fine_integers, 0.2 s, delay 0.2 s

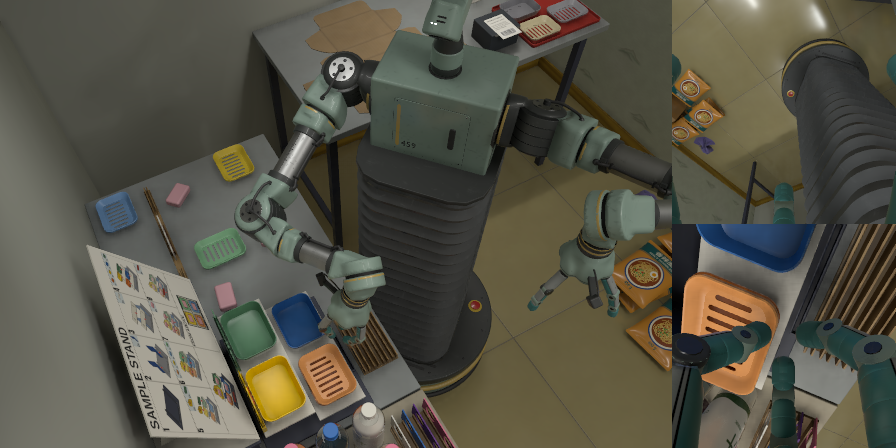R 482 -61 136, 14 -18 -97, -61 76 -23, 22, tips 0 -19 146, 16 9 147, -17 9 146. L 343 361 378, 0 0 -100, 72 -70 -1, 142, tips 0 82 147, 71 -41 147, -71 -41 147. Base. Camera 1030 209 1419, -52 -25 -82, -38 92 -4
48187,-6112,13587,-10080,28791,-3370,2166,0,-1893,14638,1606,927,14671,-1671,909,14633,34346,36098,37769,-28886,-12231,53,14210,0,8200,14657,7110,-4104,14653,-7109,-4102,14654,0,0,0

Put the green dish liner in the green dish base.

40727,-18055,12963,-3484,30833,-3919,2183,0,-1905,14638,1617,945,14669,-1692,911,14630,34334,36046,37788,-28869,-12221,34,14210,0,8202,14656,7110,-4105,14652,-7111,-4103,14652,-8,-4,-1
